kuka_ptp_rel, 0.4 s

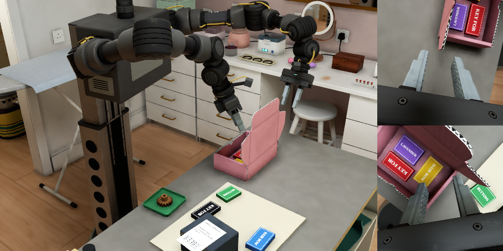R joints 115 20 -116 112 -54 -4 -41, 553 -91 205, 33 20 -92, 66 -75 7, 36. L joints 98 19 -101 54 -74 36 -150, 649 161 198, -8 -46 -89, -98 18 0, 34. Torso joints 777. Base. Camera 1028 -1275 881, -43 77 -47, 88 48 -2

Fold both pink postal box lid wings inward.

R: PTP_REL {A1 2.12, A2 3.95, A3 -4.65, A4 -9.91, A5 2.56, A6 18.68, A7 -34.71}
L: PTP_REL {A1 -0.20, A2 -0.06, A3 -0.20, A4 -0.35, A5 0.14, A6 0.16, A7 -0.28}
